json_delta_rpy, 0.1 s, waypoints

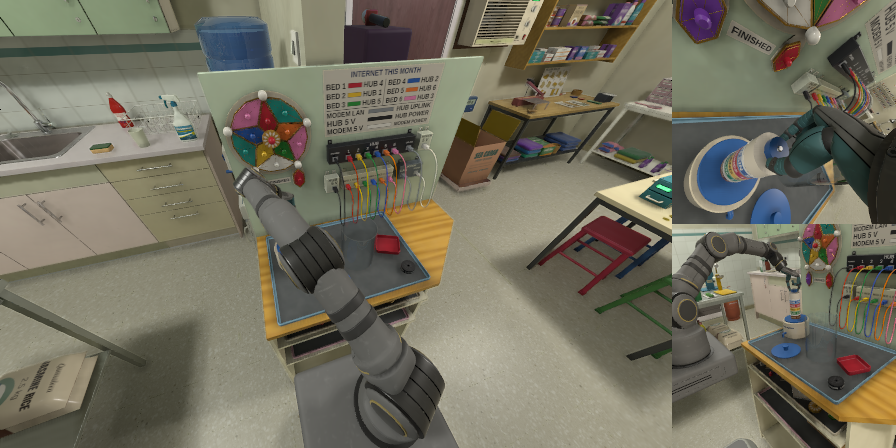R 616 116 258, 0 0 -100, 60 -80 0, 15, tips 12 20 104, 12 58 105, 6 37 58. Base. Head -18 44. Camera 18 135 766, 68 -22 -69, -31 -95 0

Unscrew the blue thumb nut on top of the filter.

{"arm": {"position": {"x": -1.5, "y": 2.2, "z": 2.3}, "rotation": {"roll": -1.7, "pitch": -0.6, "yaw": 33.0}, "grip": 0.01, "thumb": {"thumb_x": 1.2, "thumb_y": 13.1, "thumb_z": -2.9}, "index": {"index_x": 1.6, "index_y": -11.4, "index_z": -2.7}, "middle": {"middle_x": 0.0, "middle_y": 0.0, "middle_z": -3.0}}, "base": {"forward": 0.0, "left": 0.5, "turn_left": 0.0}, "head": {"pan": 0.1, "tilt": 0.0}}
